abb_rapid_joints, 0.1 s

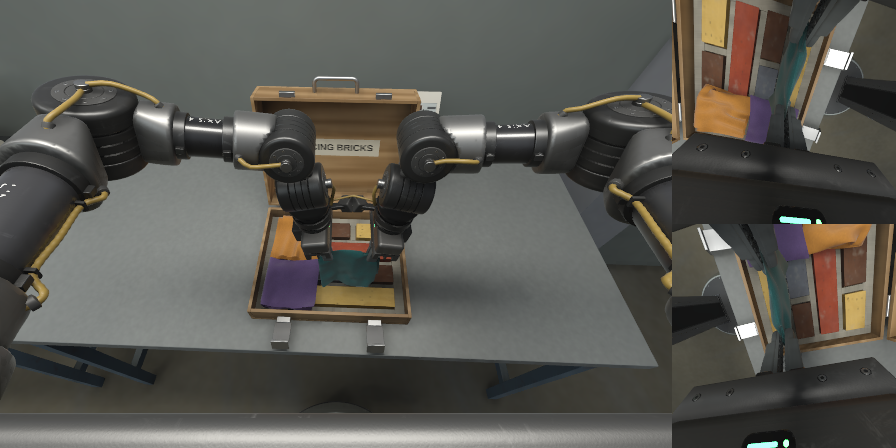R joints 82 19 -99 105 -71 -10 85, 461 -77 201, 0 17 -99, 100 -2 0, 5. L joints 84 10 -102 99 -68 -7 87, 462 18 201, -1 -17 -99, -100 2 0, 3. Torso joints 936. Base. Head 0 54. Camera 123 0 782, 58 0 -81, 0 -100 0
T_ROB_R: MoveAbsJ [81.5,18.8,-98.6,104.9,-71.4,-9.8,85.2], vmax, fine, tool0;
T_ROB_R: g_MoveTo 4.9;
T_ROB_L: MoveAbsJ [83.7,9.5,-101.8,98.5,-68.5,-7.3,86.5], vmax, fine, tool0;
T_ROB_L: g_MoveTo 3.3;
Set_torso [935.9];
Set_base [0.0,0.0,0.0];
Set_head [0.0,54.4];

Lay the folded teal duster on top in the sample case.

T_ROB_R: MoveAbsJ [80.0,21.1,-99.1,107.5,-70.9,-12.0,86.0], vmax, fine, tool0;
T_ROB_R: g_MoveTo 0.0;
T_ROB_L: MoveAbsJ [82.3,7.2,-102.4,97.7,-68.0,-9.1,86.8], vmax, fine, tool0;
T_ROB_L: g_MoveTo 0.0;
Set_head [0.1,54.5];
